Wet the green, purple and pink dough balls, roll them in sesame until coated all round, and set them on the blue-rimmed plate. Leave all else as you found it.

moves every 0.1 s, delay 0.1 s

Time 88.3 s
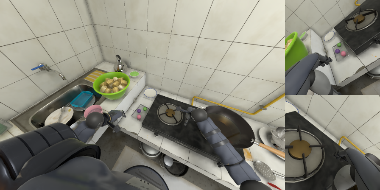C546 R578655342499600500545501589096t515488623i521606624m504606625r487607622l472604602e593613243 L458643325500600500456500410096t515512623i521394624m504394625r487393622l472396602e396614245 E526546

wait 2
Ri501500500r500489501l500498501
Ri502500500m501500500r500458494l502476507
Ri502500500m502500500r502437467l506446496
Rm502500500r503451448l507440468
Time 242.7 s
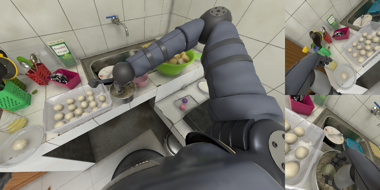C552 R471596333497600499463500593024t521527625i521568626m504564626r491538559l479538554e555524336 L393553257500600500541500409096t515512623i521394624m504394625r487393622l472396602e370559186 E476552

R506476500501500497500
R502486501
hold
hold
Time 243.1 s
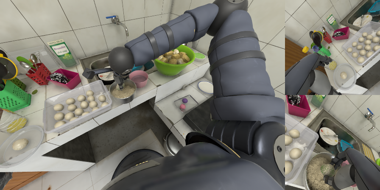C552 R474586334503600501463500593024t521527625i521568626m504564626r491538559l479538554e558518334 L393553257500600500541500409096t515512623i521394624m504394625r487393622l472396602e370559186 E476552

hold
hold
hold
hold
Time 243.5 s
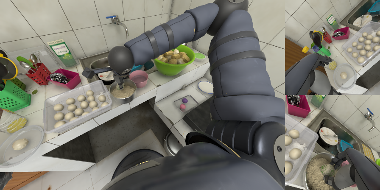C552 R474586334503600501463500593024t521527625i521568626m504564626r491538559l479538554e558518334 L393553257500600500541500409096t515512623i521394624m504394625r487393622l472396602e370559186 E476552

hold
hold
hold
hold
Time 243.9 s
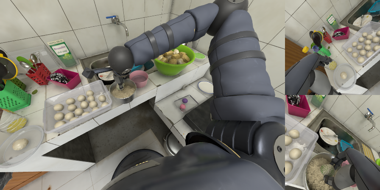C552 R474586334503600501463500593024t521527625i521568626m504564626r491538559l479538554e558518334 L393553257500600500541500409096t515512623i521394624m504394625r487393622l472396602e370559186 E476552

hold
hold
hold
hold
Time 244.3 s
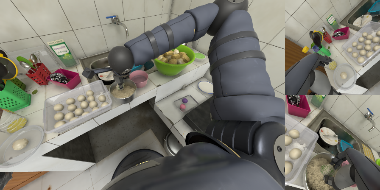C552 R474586334503600501463500593024t521527625i521568626m504564626r491538559l479538554e558518334 L393553257500600500541500409096t515512623i521394624m504394625r487393622l472396602e370559186 E476552

hold
hold
hold
hold
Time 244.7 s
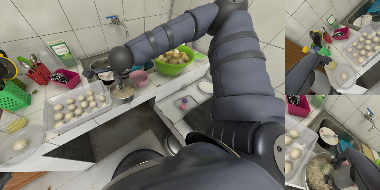C552 R474586334503600501463500593024t521527625i521567626m504564626r491538559l479538554e558518334 L393553257500600500541500409096t515512623i521394624m504394625r487393622l472396602e370559186 E476552

hold
hold
hold
hold
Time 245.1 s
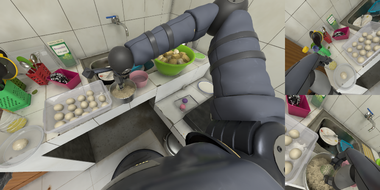C552 R474586334503600501463500593024t521527625i521567626m504564626r491538559l479538554e558518334 L393553257500600500541500409096t515512623i521394624m504394625r487393622l472396602e370559186 E476552

hold
hold
hold
hold
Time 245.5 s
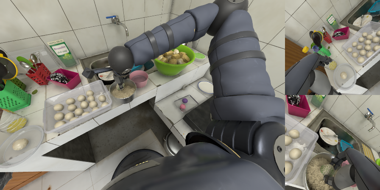C552 R474586334503600501463500593024t521527625i521567626m504564626r491538559l479538554e558518334 L393553257500600500541500409096t515512623i521394624m504394625r487393622l472396602e370559186 E476552

hold
hold
hold
hold
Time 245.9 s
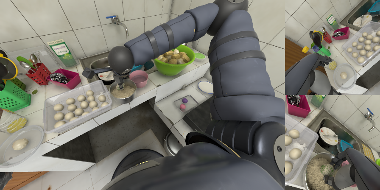C552 R474586334503600501463500593024t521527625i521567626m504564626r491538559l479538554e558518334 L393553257500600500541500409096t515512623i521394624m504394625r487393622l472396602e370559186 E476552

hold
hold
hold
hold
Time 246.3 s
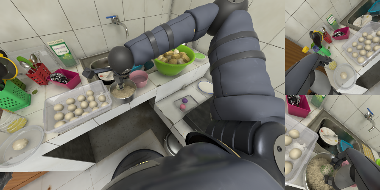C552 R474586334503600501463500593024t521527625i521567626m504564626r491538559l479538554e558518334 L393553257500600500541500409096t515512623i521394624m504394625r487393622l472396602e370559186 E476552

hold
hold
hold
hold
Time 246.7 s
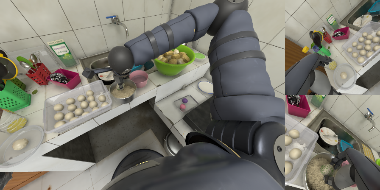C552 R474586334503600501463500593024t521527625i521567626m504564626r491538559l479538554e558518334 L393553257500600500541500409096t515512623i521394624m504394625r487393622l472396602e370559186 E476552

hold
hold
hold
hold
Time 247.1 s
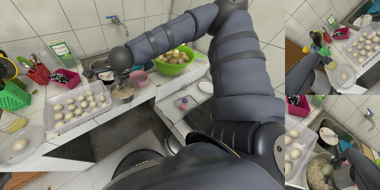C552 R474586334503600501463500593024t521527625i521567626m504564626r491538559l479538554e558518334 L393553257500600500541500409096t515512623i521394624m504394625r487393622l472396602e370559186 E476552

hold
hold
hold
hold
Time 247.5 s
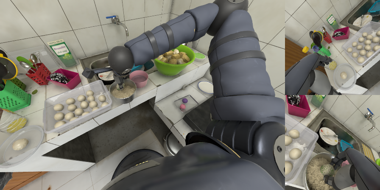C552 R474586334503600501463500593024t521527625i521567626m504564626r491538559l479538554e558518334 L393553257500600500541500409096t515512623i521394624m504394625r487393622l472396602e370559186 E476552

hold
hold
hold
hold
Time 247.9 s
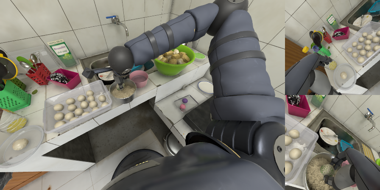C552 R474586334503600501463500593024t521527625i521567626m504564626r491538559l479538554e558518334 L393553257500600500541500409096t515512623i521394624m504394625r487393622l472396602e370559186 E476552

hold
hold
hold
hold
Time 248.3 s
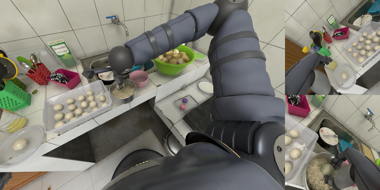C552 R474586334503600501463500593024t521527625i521567626m504564626r491538559l479538554e558518334 L393553257500600500541500409096t515512623i521394624m504394625r487393622l472396602e370559186 E476552

hold
hold
hold
hold
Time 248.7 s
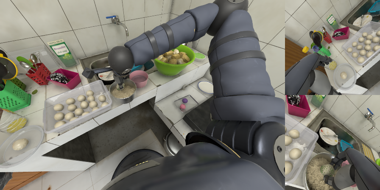C552 R474586334503600501463500593024t521527625i521567626m504564626r491538559l479538554e558518334 L393553257500600500541500409096t515512623i521394624m504394625r487393622l472396602e370559186 E476552

hold
hold
hold
hold
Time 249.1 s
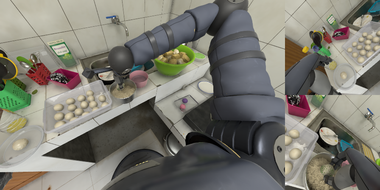C552 R474586334503600501463500593024t521527625i521567626m504564626r491538559l479538554e558518334 L393553257500600500541500409096t515512623i521394624m504394625r487393622l472396602e370559186 E476552

hold
hold
hold
hold
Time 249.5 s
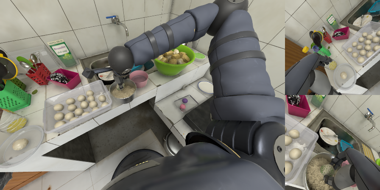C552 R474586334503600501463500593024t521527625i521567626m504564626r491538559l479538554e558518334 L393553257500600500541500409096t515512623i521394624m504394625r487393622l472396602e370559186 E476552

hold
hold
hold
hold
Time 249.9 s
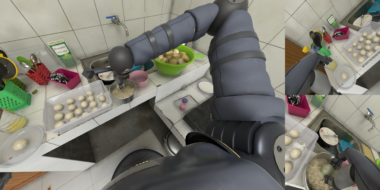C552 R474586334503600501463500593024t521527625i521567626m504564626r491538559l479538554e558518334 L393553257500600500541500409096t515512623i521394624m504394625r487393622l472396602e370559186 E476552

hold
hold
hold
hold
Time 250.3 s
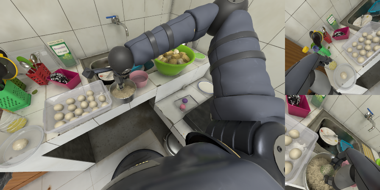C552 R474586334503600501463500593024t521527625i521567626m504564626r491538559l479538554e558518334 L393553257500600500541500409096t515512623i521394624m504394625r487393622l472396602e370559186 E476552

hold
hold
hold
hold
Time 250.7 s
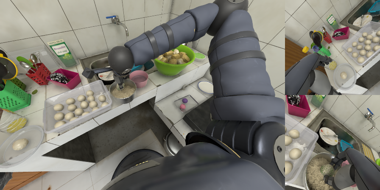C552 R474586334503600501463500593024t521527625i521567626m504564626r491538559l479538554e558518334 L393553257500600500541500409096t515512623i521394624m504394625r487393622l472396602e370559186 E476552

hold
hold
hold
hold
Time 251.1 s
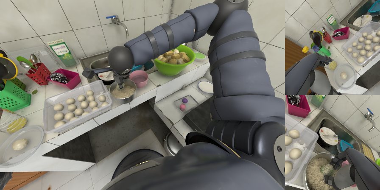C552 R474586334503600501463500593024t521527625i521567626m504564626r491538559l479538554e558518334 L393553257500600500541500409096t515512623i521394624m504394625r487393622l472396602e370559186 E476552

hold
hold
hold
hold
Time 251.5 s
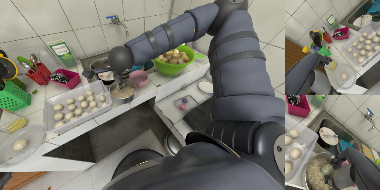C552 R474586334503600501463500593024t521527625i521567626m504564626r491538559l479538554e558518334 L393553257500600500541500409096t515512623i521394624m504394625r487393622l472396602e370559186 E476552

hold
hold
hold
hold
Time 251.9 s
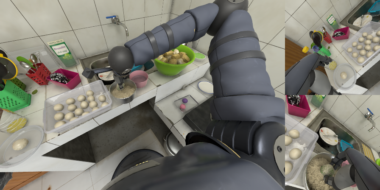C552 R474586334503600501463500593024t521527625i521567626m504564626r491538559l479538554e558518334 L393553257500600500541500409096t515512623i521394624m504394625r487393622l472396602e370559186 E476552

hold
hold
hold
hold
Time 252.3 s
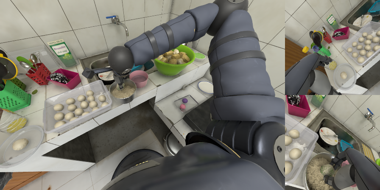C552 R474586334503600501463500593024t521527625i521567626m504564626r491538559l479538554e558518334 L393553257500600500541500409096t515512623i521394624m504394625r487393622l472396602e370559186 E476552

hold
hold
hold
hold
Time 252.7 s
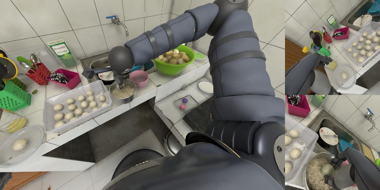C552 R474586334503600501463500593024t521527625i521567626m504564626r491538559l479538554e558518334 L393553257500600500541500409096t515512623i521394624m504394625r487393622l472396602e370559186 E476552

hold
hold
hold
hold
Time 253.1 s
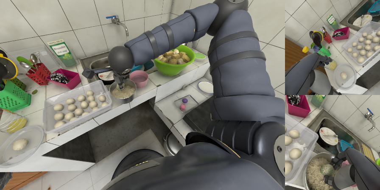C552 R474586334503600501463500593024t521527625i521567626m504564626r491538559l479538554e558518334 L393553257500600500541500409096t515512623i521394624m504394625r487393622l472396602e370559186 E476552

hold
hold
hold
hold
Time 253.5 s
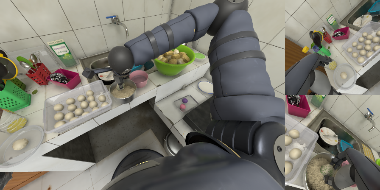C552 R474586334503600501463500593024t521527625i521567626m504564626r491538559l479538554e558518334 L393553257500600500541500409096t515512623i521394624m504394625r487393622l472396602e370559186 E476552

hold
hold
hold
hold
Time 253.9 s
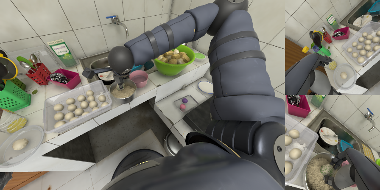C552 R474586334503600501463500593024t521527625i521567626m504564626r491538559l479538554e558518334 L393553257500600500541500409096t515512623i521394624m504394625r487393622l472396602e370559186 E476552

hold
hold
hold
hold
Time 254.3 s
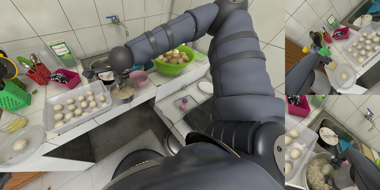C552 R474586334503600501463500593024t521527625i521567626m504564626r491538559l479538554e558518334 L393553257500600500541500409096t515512623i521394624m504394625r487393622l472396602e370559186 E476552

hold
hold
hold
hold
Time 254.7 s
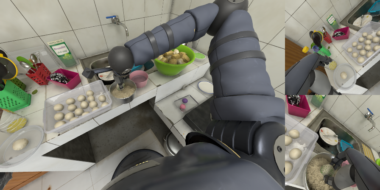C552 R474586334503600501463500593024t521527625i521567626m504564626r491538559l479538554e558518334 L393553257500600500541500409096t515512623i521394624m504394625r487393622l472396602e370559186 E476552

hold
hold
hold
hold
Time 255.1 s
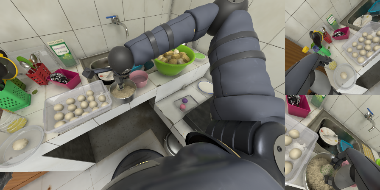C552 R474586334503600501463500593024t521527625i521567626m504564626r491538559l479538554e558518334 L393553257500600500541500409096t515512623i521394624m504394625r487393622l472396602e370559186 E476552

hold
hold
hold
hold
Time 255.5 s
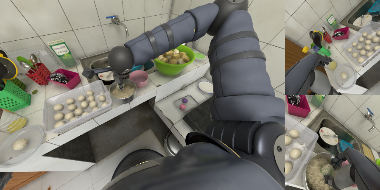C552 R474586334503600501463500593024t521527625i521567626m504564626r491538559l479538554e558518334 L393553257500600500541500409096t515512623i521394624m504394625r487393622l472396602e370559186 E476552

hold
hold
hold
hold
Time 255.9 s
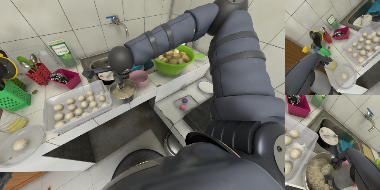C552 R474586334503600501463500593024t521527625i521567626m504564626r491538559l479538554e558518334 L393553257500600500541500409096t515512623i521394624m504394625r487393622l472396602e370559186 E476552

R501498500
R506489502
R513480505500501500500
R528482510500503501500e533495492
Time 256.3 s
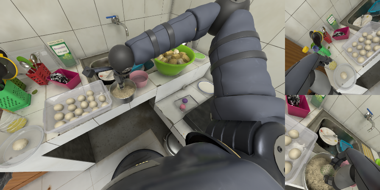C552 R475584334503600501463500593024t521527625i521567626m504564626r491538559l479538554e560518333 L393553257500600500541500409096t515512623i521394624m504394625r487393622l472396602e370559186 E476552

R542491514500505501500e547502490
R549502516499506501500e553512489
R551511514499505501500e553519487
R550517511499505500500e551522485
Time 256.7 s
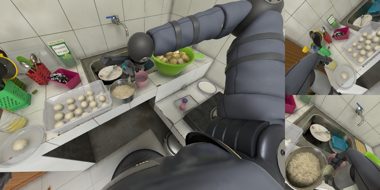C552 R492580340501600501469500595024t521527625i521567626m504564626r491538559l479538554e578519329 L394553257500600500541500409096t515512623i521394624m504394625r487393622l472396602e370559186 E476552

R549520509499505499500e548526483
R548523507498504499500e546528479
R547525505498504499500e544529475
R547526503498504499500e540531471
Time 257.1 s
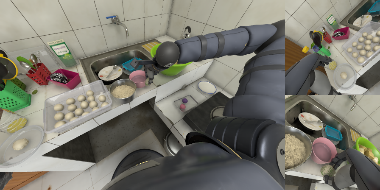C552 R513589344501600498475502597024t521527625i521567626m504564626r491538559l479538554e600530321 L393553257500600500541500409096t515512623i521394624m504394625r487393622l472396602e370560186 E476552

R546527502498503499500e537532467
R546528501498503498500e534531464
R546528501498503498500
R545527501498502498500
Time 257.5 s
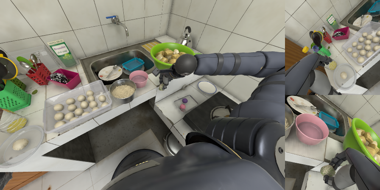C552 R534601345503600495481505598024t521527625i521567626m504564626r491538559l479538554e617544307 L393553257500600500541500409096t515512623i521394624m504394625r487393622l472396602e370560186 E476552

R546527502498502498500
R547526504498502498500
R547525506499501498500
R547522510499501498500
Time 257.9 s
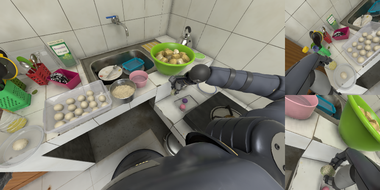C552 R555613346505600491484509598024t521527625i521567626m504564626r491538559l479538554e628556287 L393553257500600500541500409096t515512623i521394624m504394625r487393622l472396602e370559186 E476552

R547520513500501498500
R547517517501501498500
R547515521501501498500e502505486
R547513524501502499500e501506491
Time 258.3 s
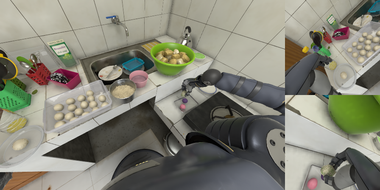C552 R576622352507599491485510598024t521527625i521567626m504564626r491538559l479538554e631559274 L393553257500600500541500409096t515512623i521394624m504394625r487393622l472396602e370559186 E476552

R546511525502502499500
R545509527503501499500
R544509528503501500500
R543508529503502500500e498498511
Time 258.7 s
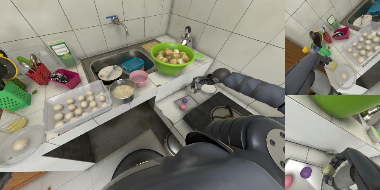C552 R596628363508599493487508599024t521527625i521567626m504564626r491538559l479538554e632560272 L393553257500600500541500409096t515512623i521394624m504394625r487393622l472396602e370559186 E476552

R543508530503502500500e497498515
R543508530503502500500
R543508530
R543509529502501500500e492486531
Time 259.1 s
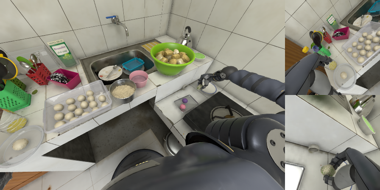C552 R616632376508600497490504599024t521527625i521567626m504564626r491538559l479538554e630558279 L393553257500600500541500409096t515512623i521394624m504394625r487393622l472396602e370559186 E476552

R542510526503502499500e490488532
R535510521e489492529
R527508515
R514504508501500500500
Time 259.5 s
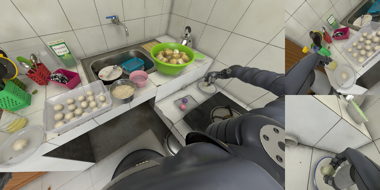C552 R634636387508600500492501600024t521527625i521567626m504564626r491538559l479538554e626554292 L393553257500600500541500409096t515512623i521394624m504394625r487393622l472396602e370560186 E476552

R504501503
hold
R499500500
hold
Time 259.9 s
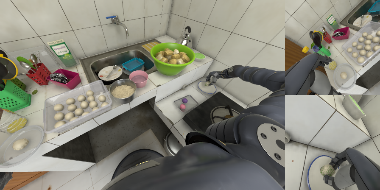C552 R638637389508600501493500600024t521527625i521567626m504564626r491538559l479538554e624553296 L393553257500600500541500409096t515512623i521394624m504394625r487393622l472396602e370560186 E476552

hold
hold
hold
hold
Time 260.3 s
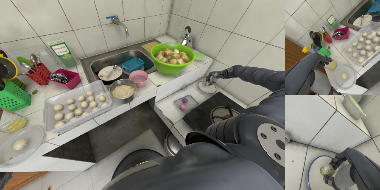C552 R638637389508600501492500600024t521527625i521567626m504564626r491538559l479538554e624553296 L393553257500600500541500409096t515512623i521394624m504394625r487393622l472396602e370560186 E476552

hold
hold
hold
hold
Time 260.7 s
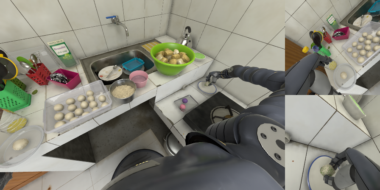C552 R638637390508600501492500600024t521527625i521567626m504564626r491538559l479538554e624553296 L393553257500600500541500409096t515512623i521394624m504394625r487393622l472396602e370560186 E476552

hold
hold
hold
hold
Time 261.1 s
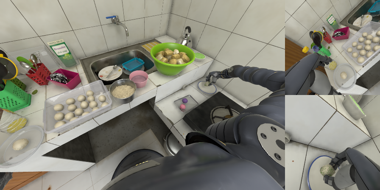C552 R638637390508600501492500600024t521527625i521567626m504564626r491538559l479538554e624553296 L393553257500600500541500409096t515512623i521394624m504394625r487393622l472396602e370560186 E476552

hold
hold
hold
hold
